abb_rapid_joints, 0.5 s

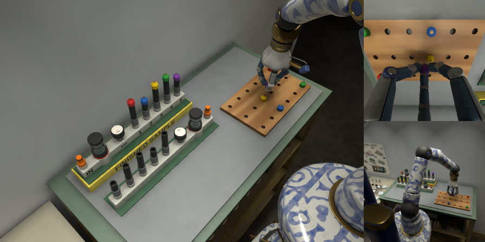R joints 1 29 -27 106 17 48 -102, 477 -167 85, 1 0 -100, 41 91 0, 14, tips 0 -15 146, 14 8 146, -13 7 147. Torso joints 525. Base. Camera 123 523 770, 48 -42 -77, -66 -75 -1
MoveAbsJ [0.7,29.1,-26.9,106.2,17.4,47.9,-101.8], vmax, fine, tool0;
g_MoveTo 14.3;
Set_thumb [0.0,-15.4,145.8];
Set_index [13.5,8.0,146.2];
Set_middle [-12.5,6.8,146.5];
Set_torso [525.3];
Set_base [0.0,0.0,0.0];

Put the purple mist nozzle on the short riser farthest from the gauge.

MoveAbsJ [-15.4,21.5,-25.5,111.9,12.1,48.6,-82.1], vmax, fine, tool0;
g_MoveTo 0.3;
Set_thumb [0.0,-0.7,138.0];
Set_index [-6.3,-3.2,134.3];
Set_middle [7.4,-4.5,133.5];
